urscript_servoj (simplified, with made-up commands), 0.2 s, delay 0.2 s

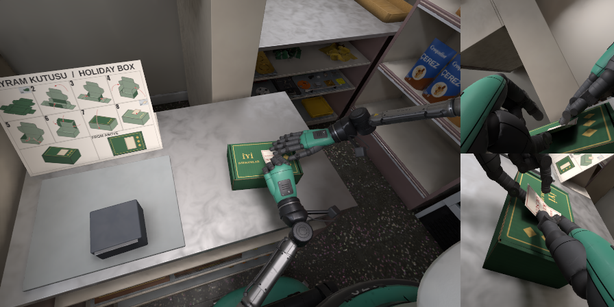R joints -64 139 25 90 12 31 77, 490 -186 49, -4 15 -99, 39 91 13, 30, tips 56 104 74, 27 143 97, 6 154 101, -17 145 98, -40 123 85. L joints 10 9 -57 103 102 54 -89, 468 -73 105, 81 -16 -57, -58 -9 -81, 9, tips 15 -30 124, 15 -63 126, 6 -44 68, -10 -42 58, -22 -42 53. Torso joints 284. Base. Camera 148 205 696, 54 -21 -81, -29 -95 5
right: servoj([-1.1188, 2.4320, 0.4389, 1.5653, 0.2112, 0.5340, 1.3432])
right: rq_move(175)
right: set_thumb([0.056, 0.104, 0.074])
right: set_index([0.027, 0.143, 0.097])
right: set_middle([0.006, 0.154, 0.101])
right: set_ring([-0.017, 0.145, 0.098])
right: set_little([-0.040, 0.123, 0.085])
left: servoj([0.1708, 0.1553, -1.0005, 1.7906, 1.7861, 0.9486, -1.5482])
left: rq_move(232)
left: set_thumb([0.015, -0.030, 0.124])
left: set_index([0.015, -0.063, 0.126])
left: set_middle([0.006, -0.044, 0.068])
left: set_ring([-0.010, -0.042, 0.058])
left: set_little([-0.022, -0.042, 0.053])
set_torso([0.284])
set_base([0.000, 0.000, 0.0000])

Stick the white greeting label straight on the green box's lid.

right: servoj([-1.1179, 2.4603, 0.4207, 1.5536, 0.2093, 0.5341, 1.3704])
right: rq_move(182)
right: set_thumb([0.056, 0.104, 0.075])
right: set_middle([0.003, 0.147, 0.108])
right: set_ring([-0.018, 0.141, 0.101])
left: servoj([0.1204, 0.2087, -1.0249, 1.9288, 1.8049, 0.9905, -1.6202])
left: rq_move(223)
left: set_thumb([0.014, -0.026, 0.123])
left: set_index([0.016, -0.062, 0.126])
left: set_middle([0.006, -0.043, 0.072])
left: set_ring([-0.010, -0.039, 0.063])
left: set_little([-0.022, -0.040, 0.059])
set_base([0.000, 0.000, 0.0002])
